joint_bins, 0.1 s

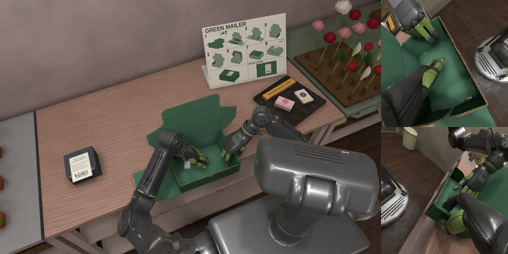R joints 32 29 -30 109 73 -93 -43, 396 -98 866, 0 0 -100, -3 100 0, 16, tips 16 35 122, 23 66 125, 6 66 124, -10 43 56, -22 41 51. L joints 43 23 -43 101 57 -101 -28, 428 99 851, -7 34 -94, -14 93 35, 29, tips 56 -104 75, 27 -143 97, 5 -153 102, -17 -145 97, -40 -123 85. Torso joints 407. Base. Camera -68 207 1806, 58 -17 -80, -35 -93 -6

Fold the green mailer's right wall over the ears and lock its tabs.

128 128 128 128 128 128 128 3 128 128 128 128 128 128 128 128 128 128 128 128 128 128 128 128 127 126 125 126 129 127 78 128 128 128 128 128 128 128 128 128 128 128 128 128 128 128 128 128 128 128
